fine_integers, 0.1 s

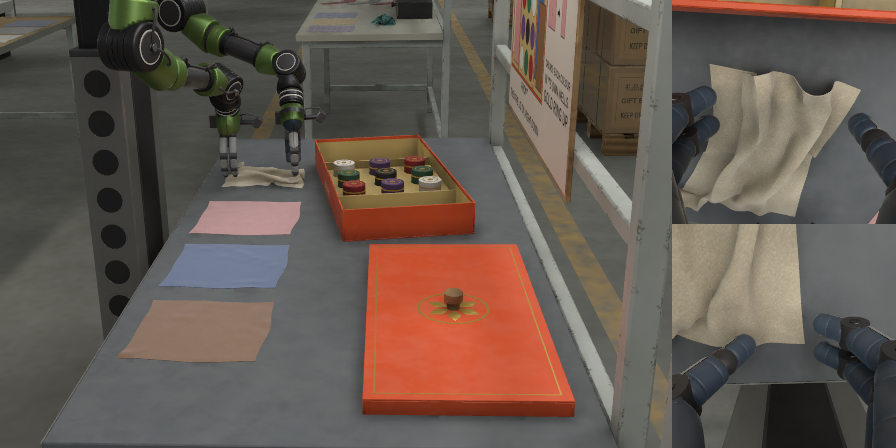R 140 39 847, 1 -1 -100, 13 -99 1, 41, tips 0 -30 145, 12 29 147, -12 29 147. L 290 86 847, 1 1 -100, 20 -98 -1, 95, tips 0 57 146, 12 -56 146, -12 -56 147. Base. Camera 672 -2089 1480, -12 93 -34, 99 12 -2
13968,3890,84697,31279,2054,102,4150,0,-2965,14544,1151,2890,14674,-1152,2899,14686,28983,8567,84719,-31178,-3150,-106,9531,0,5669,14550,1151,-5578,14635,-1152,-5564,14668,0,0,0

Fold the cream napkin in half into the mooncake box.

14009,3896,82977,31286,2046,110,4168,0,-3050,14529,1152,2941,14709,-1151,2854,14608,29024,8571,82991,-31185,-3157,-120,9515,0,5688,14545,1152,-5588,14626,-1151,-5569,14607,-2,8,0
